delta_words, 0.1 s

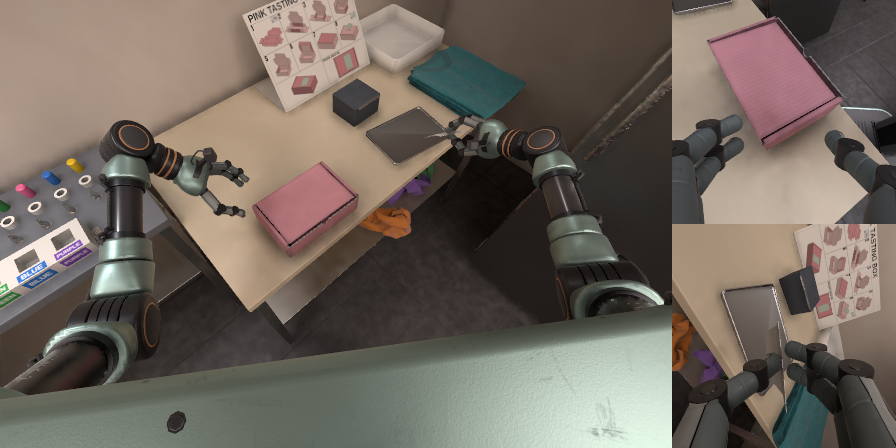R 310 585 604, -50 50 71, -10 -85 52, 3, tips 0 -10 145, 12 9 146, -12 10 147. L -225 588 405, 64 76 7, 13 -2 -99, 74, tips 0 46 146, 12 -45 146, -12 -45 147. Base. Camera 747, 0 87 49, 100 0 0

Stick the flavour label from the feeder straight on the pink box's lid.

R up 1 near 1 close 1t500501499i500499500m500499500 L right 0 open 1t500500500i500500500m500500500 B500506494
